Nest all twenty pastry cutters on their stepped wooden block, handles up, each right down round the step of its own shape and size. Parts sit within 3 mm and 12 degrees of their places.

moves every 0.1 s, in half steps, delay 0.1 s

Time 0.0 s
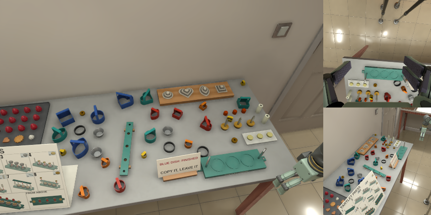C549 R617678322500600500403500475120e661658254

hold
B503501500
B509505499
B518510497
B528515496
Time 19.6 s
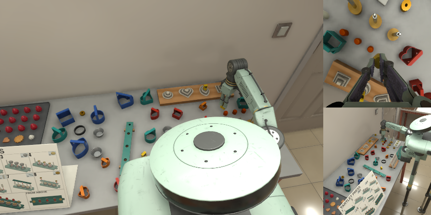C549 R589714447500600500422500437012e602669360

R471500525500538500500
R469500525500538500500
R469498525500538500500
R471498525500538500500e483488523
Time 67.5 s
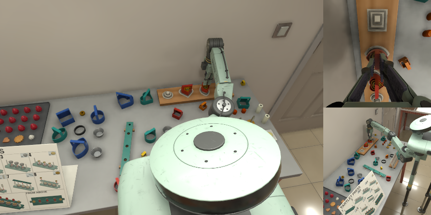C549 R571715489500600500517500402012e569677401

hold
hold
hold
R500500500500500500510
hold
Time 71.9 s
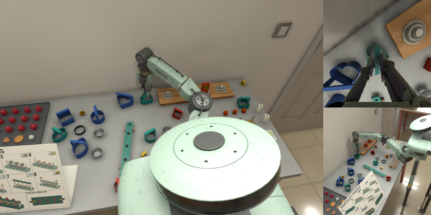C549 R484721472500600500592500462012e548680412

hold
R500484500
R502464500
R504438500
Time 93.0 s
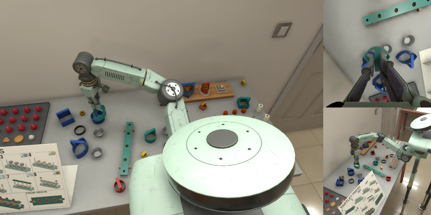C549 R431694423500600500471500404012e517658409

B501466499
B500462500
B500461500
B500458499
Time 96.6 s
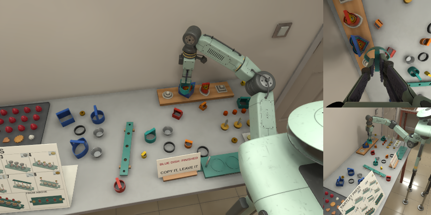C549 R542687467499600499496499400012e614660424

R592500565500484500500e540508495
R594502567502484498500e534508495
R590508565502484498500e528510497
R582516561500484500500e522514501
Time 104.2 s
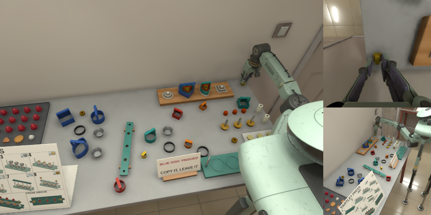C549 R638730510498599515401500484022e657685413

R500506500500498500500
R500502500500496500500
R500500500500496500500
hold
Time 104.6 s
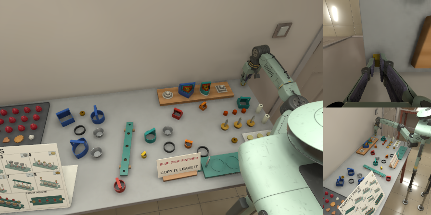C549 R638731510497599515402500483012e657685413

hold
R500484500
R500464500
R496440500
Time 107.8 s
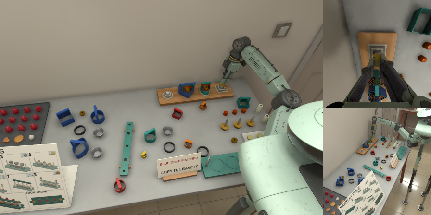C549 R598717494485599497517500401012e648682419

R502508500
R502518498
R500520498
R500516500
R500512500
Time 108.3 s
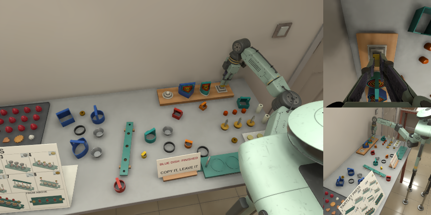C549 R599720493485599497517500401012e649684418

R500508500
hold
hold
R500500500500500500510
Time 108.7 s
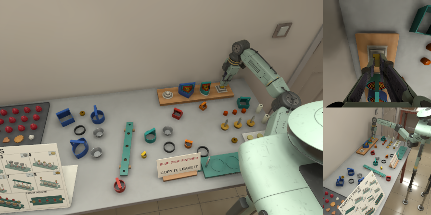C549 R599721494485599497517500401012e649685418

hold
hold
hold
hold
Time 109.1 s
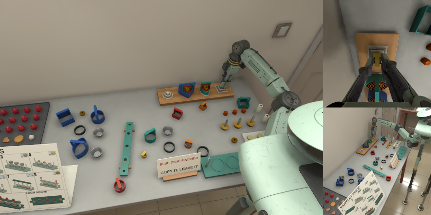C549 R599721494485599497517500401022e649685418

hold
R500486500500500500508
R498470498500498500500e494478500
R488454490500494498500e492468498
R479444477502488498500e496464494
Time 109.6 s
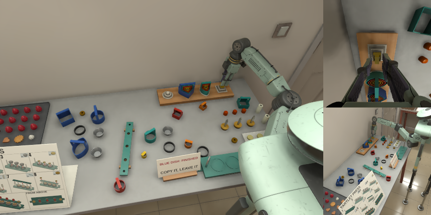C549 R598716493486599497519500402030e648681418

R457450457504478496500e502454488
R442462438504472494500e504458486
R432480428504470492500e504476490
R429494426502470494500e500488496
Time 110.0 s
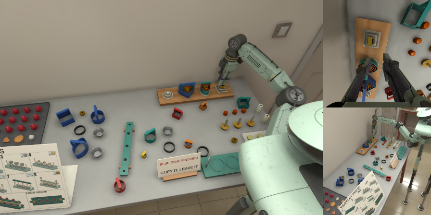C549 R587707481490600499536502407030e649673416

R427502423502470494500e496492500
R427506423502470494500e488494506
R434518432502470492500e484498509
R442534440502472492500e484506511
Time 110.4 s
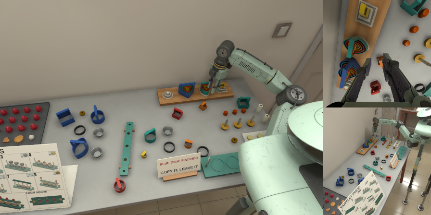C549 R573709465496600500555502417030e647672417

R457546457500476494500e490516512
R475550473500482496500e492522512
R488540490500488498500e496518508
R496528496500492498500
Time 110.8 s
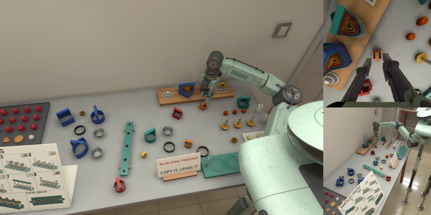C549 R566718459500600500566500425030e645675419

R500512500500496500500
hold
hold
hold
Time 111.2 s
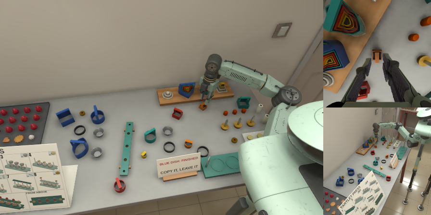C549 R566720459500600500568500427030e646676419

R500512500500500500492
R500526500500498500500
R500532500
R500528500
R500520500
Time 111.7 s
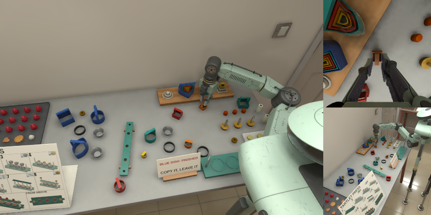C549 R566725459500600500569500427022e646679419

R500512500500500500488
R500506500500502500500
R500502500500504500500
hold
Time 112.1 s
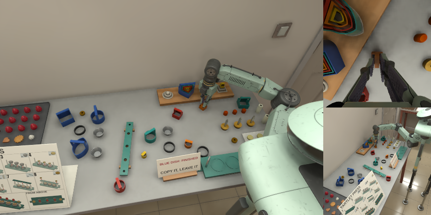C549 R566727459500600500568500427012e646680419

hold
R500484500e498486498
R500466500e494476498
R500440500e494468496
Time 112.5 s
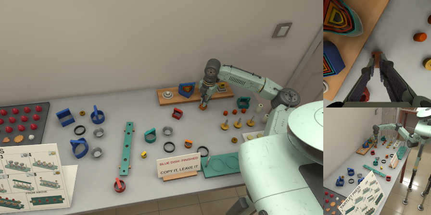C549 R566725459500600500567500426012e646678419

R504422504500502500500e490462496
R515406517500512500500e488452492
R531406533500524500500e490452490
R550426552500530500500e496464490
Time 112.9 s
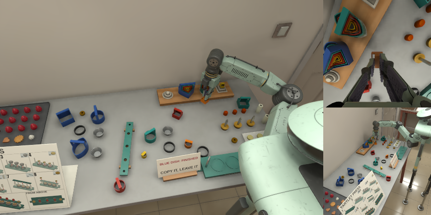C549 R568708461500600500563500422012e644669417

R566452568500532500500e500478492
R577478581500534500500e500490496
R579494585500534500500e498498500
R577504583500532500500e494502504
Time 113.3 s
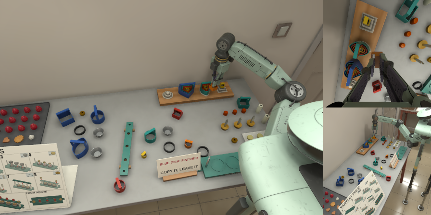C549 R582699476499600500543500410012e644666416

R573510579502530498500
R562522564502526498500
R544534548502522498500
R525536529502516500500
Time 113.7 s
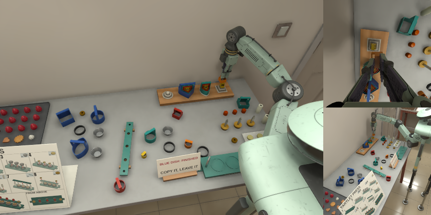C549 R596702491499600499524500403012e642669418

R510530514502510500500
hold
R500506500
hold
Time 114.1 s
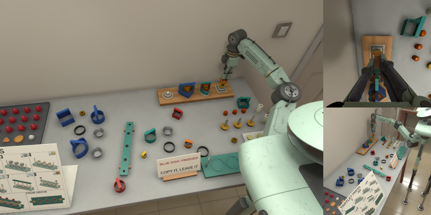C549 R598707493500600500517500402012e643671419

hold
hold
hold
R498500500
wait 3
R500516500
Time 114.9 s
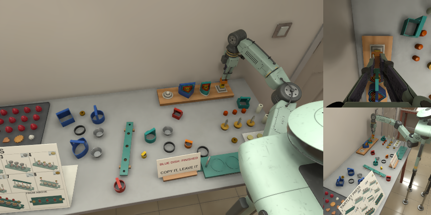C549 R598707493500600500517500402012e643671419

R500532500e508512500
R500540500e510512498
R500536500
R500530500
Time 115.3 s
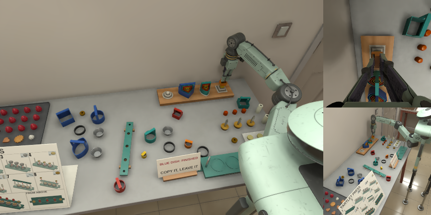C549 R598713493500600500517500402012e645673418

R502524500
R502516500
R500510500
hold
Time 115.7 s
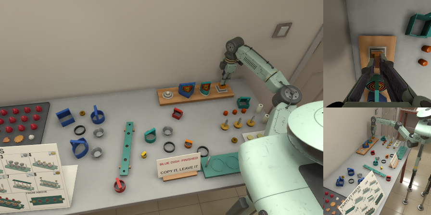C549 R598718493500600500517500402012e646676418

hold
R500500500500502500497
hold
R500500500500500500500
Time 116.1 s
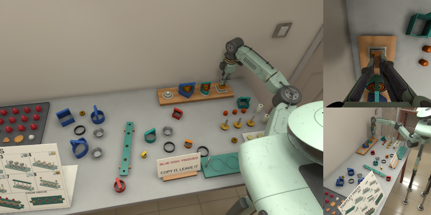C549 R598718493500600500517500401012e646676418

hold
hold
R500500500500500500510
hold
hold
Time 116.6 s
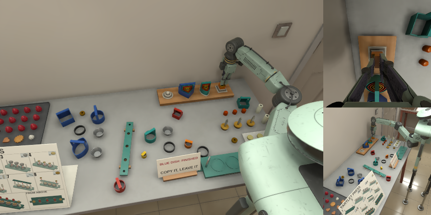C549 R598718493500600500517500401016e646676418

hold
hold
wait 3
R500486500500500500508
R496468496
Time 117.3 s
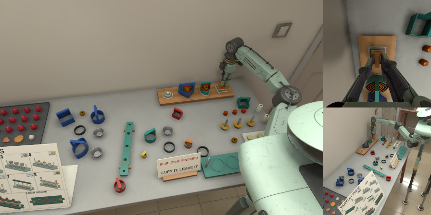C549 R598717493500600500517500401022e645675419

R483452483500496500500
R467450467500494500500e496470494
R446462448500490500500e500474492
R430478432500488500500e504482492
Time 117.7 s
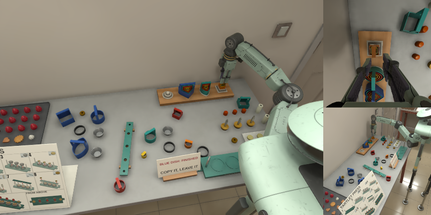C549 R591708487500600501521501402030e645670417

R423496423498486500500e502492496
R421502423498486500500e498496500
R421506423498486500500e492498504
R419508423498486500500e486500508
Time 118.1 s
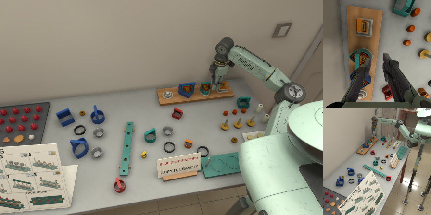C549 R576708471500600501531501405030e645669417

R419508421498486500500e482500509
R421506423500488502500e476496511
R419506421500486502500e470494513
R421506423498486500500e463494515
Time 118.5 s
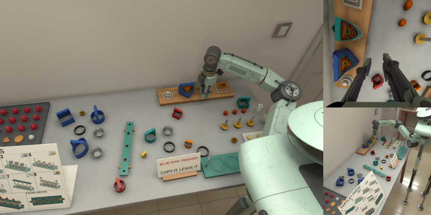C549 R559709454500600501540501408030e640668419

R421506423498486500500e457492517
R421506423498488500500e453492516
R421504421500486502500e447490516
R421506423500486502500e443492516
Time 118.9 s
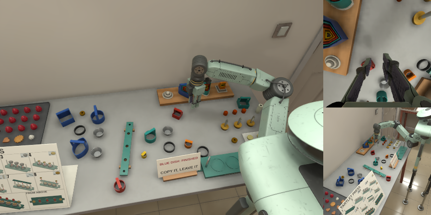C549 R542710438500600501548501413030e630666422

R419506421498486502500e435492516
R421506423498488500500e429490514
R421506423500486500500
R421506421500486500500
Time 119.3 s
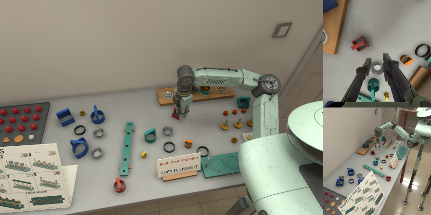C549 R526711421500600501557500418030e615663425

R421506423498486500500e418494505
R421506423498488502500e416490499
R423506423500488502500e414492495
R423506423500486502500e410496491
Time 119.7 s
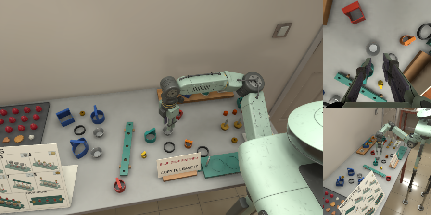C549 R509713405500600500564500423030e597662425

R421506423500486500500e406498487
R419506423500486500500e405502483
R423514425500486502500e409500477
R430522432500488502500
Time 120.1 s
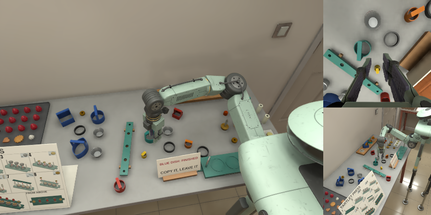C549 R493715389501600500572500431030e577662421

R446534446500490502500
R463540463498492502500
R481538481498494502500
R490528492500496500500
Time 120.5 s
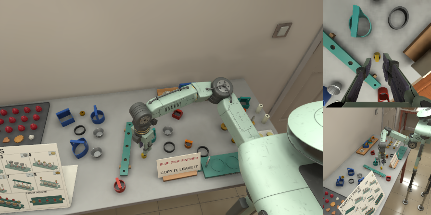C549 R484722380500600500576500435030e566666418

R498516498500498500500
hold
R502500502
hold
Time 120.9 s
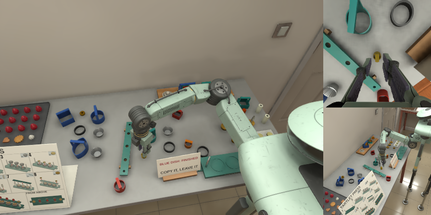C549 R484724380500600500577500436030e565667419

hold
hold
R500514500500500500492
R500526500e498506502
R500532500e498506502
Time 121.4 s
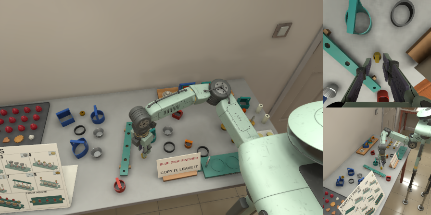C549 R484727380500600500577500436027e565668419

R500528500
R500522498
R500514500500500500488
R500506500500498500500
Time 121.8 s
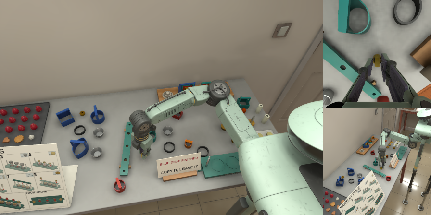C549 R484731380500600500577500436019e565669419

R500500500500496500500
hold
hold
hold
R500486500
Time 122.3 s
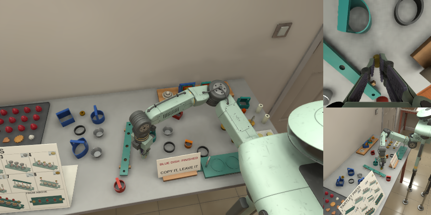C549 R484731380500600500578500437012e565670420

R500470500
R500448502
R504430508500502500500e510466490
R509418526500508500500e520456491
